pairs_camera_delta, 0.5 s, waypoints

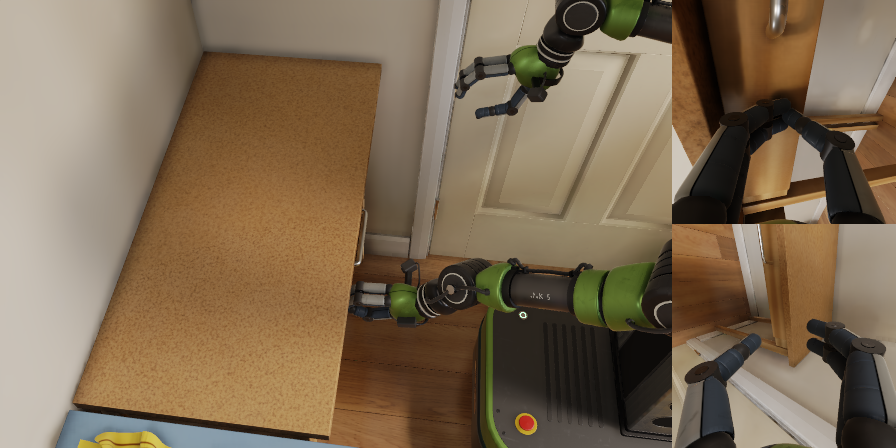R 241 -218 1135, -77 35 53, -64 -51 -58, 50, tips 0 -34 145, 12 33 147, -12 33 147. L 13 141 1150, -96 2 27, 23 59 78, 0, tips 0 7 145, 12 -1 145, -12 -1 145. Base. Camera 1697, -3 -57 -82

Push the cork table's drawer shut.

R: position x=-1 y=+0 z=+0 grip=-1 thumb thumb_x=+0 thumb_y=+0 thumb_z=+0 index index_x=+0 index_y=+0 index_z=+0 middle middle_x=+0 middle_y=+0 middle_z=+0 | L: position x=-13 y=-3 z=+2 rotation rx=+0.1 ry=+0.0 rz=+0.1 thumb thumb_x=+0 thumb_y=-14 thumb_z=-7 index index_x=+0 index_y=+9 index_z=-4 middle middle_x=+0 middle_y=+9 middle_z=-4 | base forward=+0 left=+0 turn_left=+0.0
